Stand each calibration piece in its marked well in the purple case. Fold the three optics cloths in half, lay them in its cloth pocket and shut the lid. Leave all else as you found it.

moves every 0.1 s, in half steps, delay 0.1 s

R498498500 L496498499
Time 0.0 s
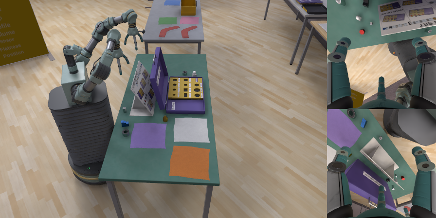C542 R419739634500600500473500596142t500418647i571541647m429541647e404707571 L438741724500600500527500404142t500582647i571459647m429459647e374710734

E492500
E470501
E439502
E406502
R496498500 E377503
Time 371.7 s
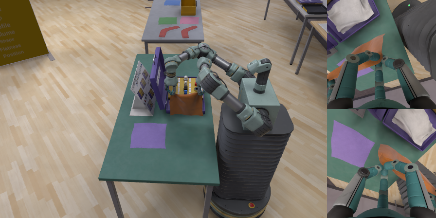C542 R511773597500600500600500493000t500500646i514507639m500509647e567715639 L563773593500600500600500493000t500500646i513495639m499491647e564702523

R504498494 L504498496
R503498492 L504498494
hold
L502496494
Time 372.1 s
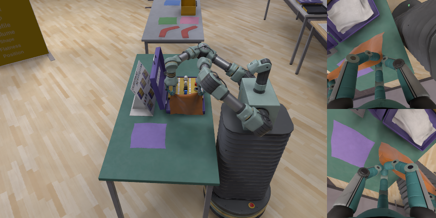C542 R511773596500600500600500493000t500500646i514507639m500509647e567715638 L563773592500600500600500493000t500500646i513495639m499491647e564702523

hold
hold
hold
hold
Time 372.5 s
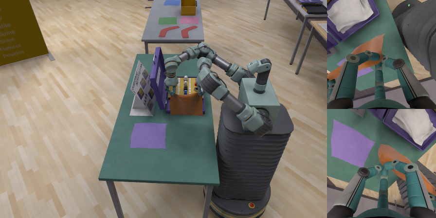C542 R511773596500600500600500493000t500500646i514507639m500509647e567715638 L563773592500600500600500493000t500500646i513495639m499491647e564702522

hold
hold
hold
hold
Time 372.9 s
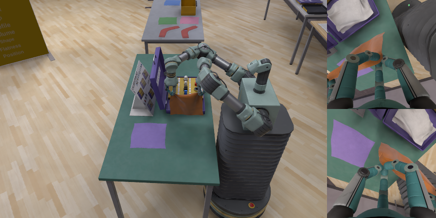C542 R511773596500600500600500493000t500500646i514507639m500509647e567715638 L563773592500600500600500493000t500500646i513495639m499491647e564702522

hold
hold
hold
hold
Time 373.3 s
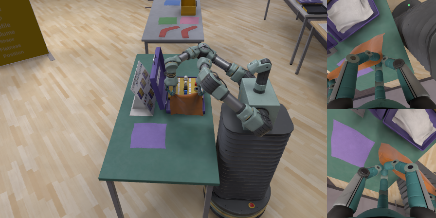C542 R511773596500600500600500493000t500500646i514507639m500509647e567715638 L563773592500600500600500493000t500500646i513495639m499491647e564702522

hold
hold
hold
hold
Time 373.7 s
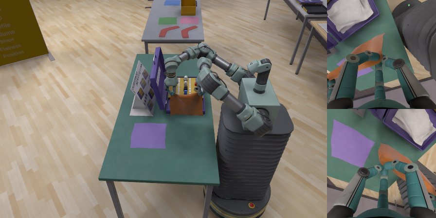C542 R511773596500600500600500493000t500500646i514507639m500509647e567715638 L563773592500600500600500493000t500500646i513495639m499491647e564702522

hold
hold
B500497500
B500488500
B500477501
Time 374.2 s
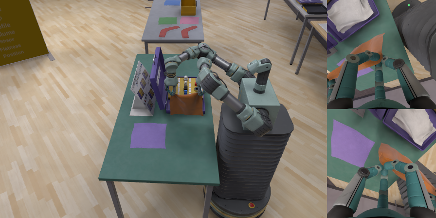C542 R511773596500600500600500493000t500500646i514507639m500509647e567715641 L563772592500600500600500493000t500500646i513495639m499491647e564702525

B501466501
B501456500
B501448500
R502498504 B501444501
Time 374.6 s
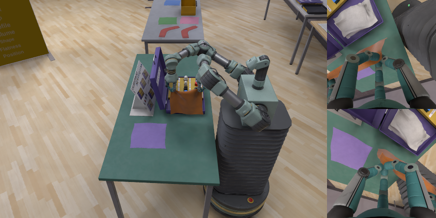C542 R512773612500600500600500493000t500500646i514507639m500509647e568716658 L564772608500600500600500493000t500500646i513495639m499491647e565702543

B501442501
B500443500
B500447500
B501452500
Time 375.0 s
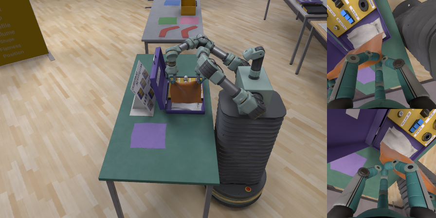C542 R513773637500600500600500493000t500500646i514507639m500509647e569715682 L565773634500600500600500493000t500500646i513495639m499491647e567702566

B501460501
B501470501
B500481500
hold
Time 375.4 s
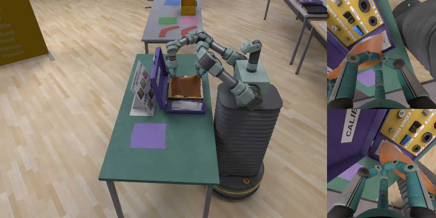C542 R514773653500600500600500493000t500500646i514507639m500509647e569715695 L566773649500600500600500494000t500500646i513495639m499491647e567701579

hold
hold
hold
hold
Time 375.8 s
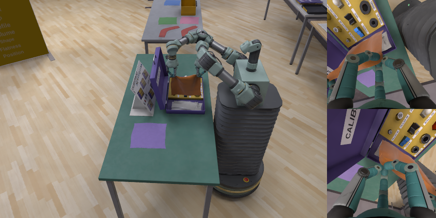C542 R514773652500600501600500493000t500500646i514507639m500509647e570715695 L566772648500600501600500494000t500500646i513495639m499491647e567701579

hold
hold
hold
hold
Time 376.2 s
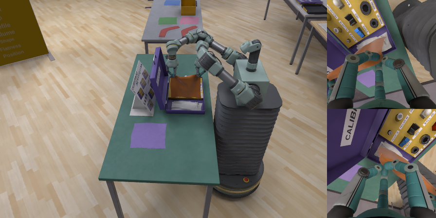C542 R514773654500600500600500493000t500500646i514507639m500509647e570715696 L566773650500600500600500493000t500500646i513495639m499491647e567702580

hold
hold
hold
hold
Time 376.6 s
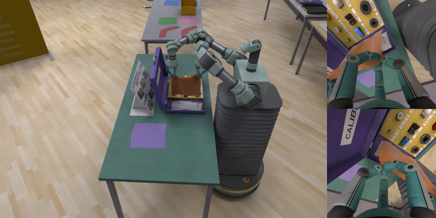C542 R514773653500600500600500493000t500500646i514507639m500509647e570715696 L566772649500600500600500494000t500500646i513495639m499491647e568702580

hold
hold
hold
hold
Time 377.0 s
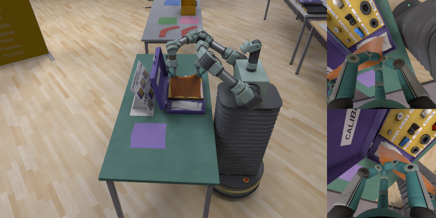C542 R514773653500600500600500493000t500500646i514507639m500509647e570715696 L566773649500600500600500494000t500500646i513495639m499491647e567702580

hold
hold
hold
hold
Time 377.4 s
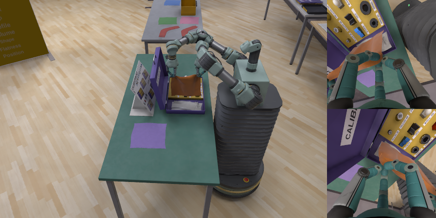C542 R514773653500600500600500493000t500500646i514507639m500509647e570715696 L566773649500600500600500494000t500500646i513495639m499491647e567702580

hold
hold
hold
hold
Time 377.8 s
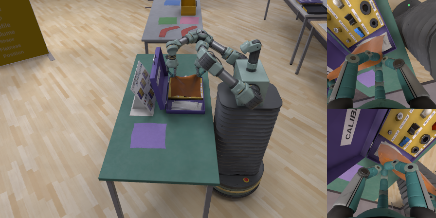C542 R514773653500600500600500493000t500500646i514507639m500509647e570715696 L566773649500600500600500494000t500500646i513495639m499491647e568702580

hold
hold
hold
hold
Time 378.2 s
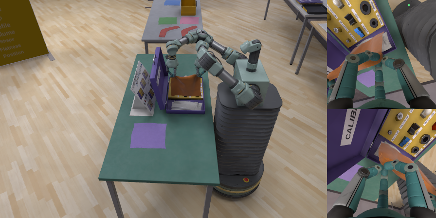C542 R514773653500600500600500493000t500500646i514507639m500509647e570715696 L566773649500600500600500494000t500500646i513495639m499491647e568702580

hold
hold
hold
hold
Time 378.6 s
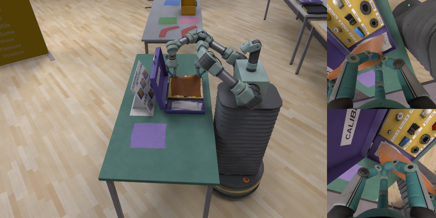C542 R514773653500600500600500493000t500500646i514507639m500509647e570715696 L566773649500600500600500494000t500500646i513495639m499491647e568702580

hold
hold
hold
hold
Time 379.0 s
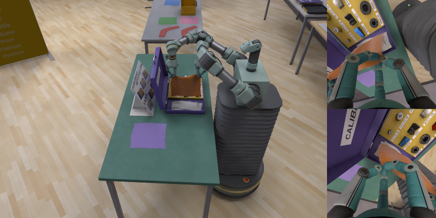C542 R514773653500600500600500493000t500500646i514507639m500509647e570715696 L566773649500600500600500494000t500500646i513495639m499491647e568702580

R502506498 L502506498
R502514500 L500514498
R500522500 L500522500
R500522500 L500522500
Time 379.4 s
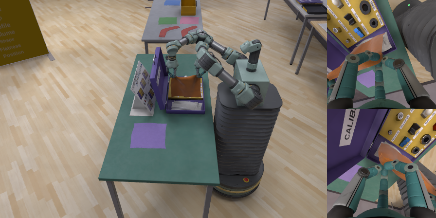C542 R514775653500600500600500493000t500500646i514507639m500509647e569717696 L566775650500600500600500494000t500500646i513495639m499491647e567703580

R500522500 L500522500
R500522500 L500522500
R500522500 L500522500
R500522500 L500522500
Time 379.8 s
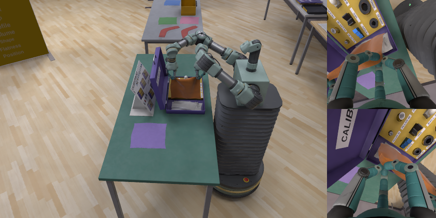C542 R513780654500600500600500493000t500500646i514507639m500509647e569720697 L566780650500600500600500494000t500500646i513495639m499491647e565705581

R500522500 L498522498
R500522500 L498520498500502500500
R500520500 L498520500
R500520500 L500520500
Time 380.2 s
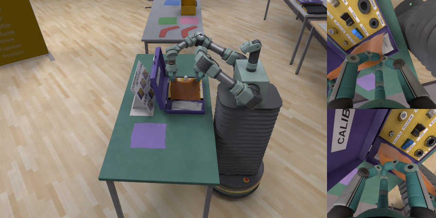C542 R513785654500600500600500493000t500500646i514507639m500509647e568722698 L565784650500600500600500493000t500500646i513495639m499491647e564708582

R499520492 L501522492
R501520484 L503520482
R500518478 L500518476
R502518476 L500518476
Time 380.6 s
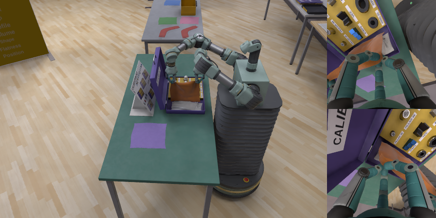C542 R512789652500600500600500493000t500500646i514507639m500509647e566725697 L565788648500600500600500493000t500500646i513495639m499491647e562710581

R502518476 L500518476
R502518476 L500518476
R500518478 L500518478
R500518476 L502518476
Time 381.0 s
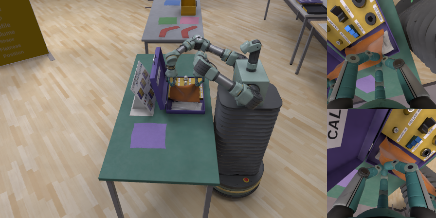C542 R512793648500600500600500493000t500500646i514507639m500509647e564727695 L564792644500600500600500493000t500500646i513495639m499491647e560711577

R500518476 L500518476
R500518476 L500518476
R500518478 L500520476
R502518478 L502520478
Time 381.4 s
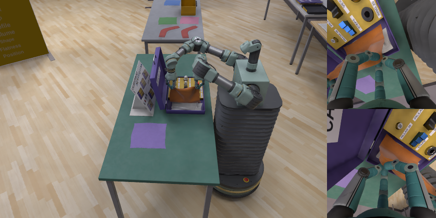C542 R512797644500600500600500493000t500500646i514507639m500509647e563729692 L564796640500600500600500493000t500500646i513495639m499491647e558713574

R502518478 L500518478
R502518476 L500518476
R500518476 L500518476
R500518476 L502518476
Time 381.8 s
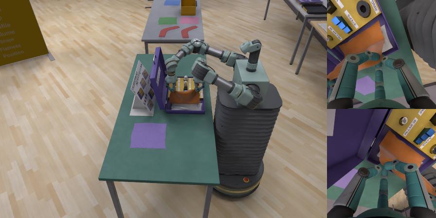C542 R511801640500600500600500493000t500500646i514507639m500509647e561732690 L564800636500600500600500493000t500500646i513495639m499491647e557715572

R500518478 L500518478
R502518478 L500518476
R502518478 L500520476
R500520476 L502518478
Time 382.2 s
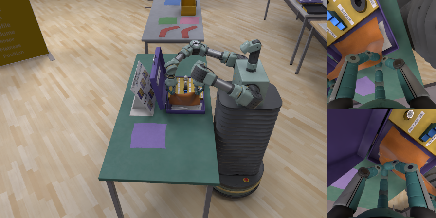C542 R511805636500600500600500493000t500500646i514507639m500509647e559734687 L563804632500600500600500493000t500500646i513495639m499491647e555717569

R500520476 L500518478
R500518476 L500518476
R500516478 L500520476
R502518478 L500520478
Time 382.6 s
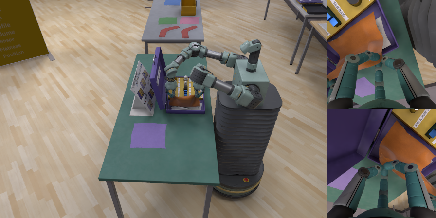C542 R511808632500600500600500493000t500500646i514507639m501509647e558737683 L563808628500600500600500493000t500500646i513495639m499491647e554718566

R502518478 L500518478
R502518478 L500518478
R500518478 L500518478
R500520478 L502520478
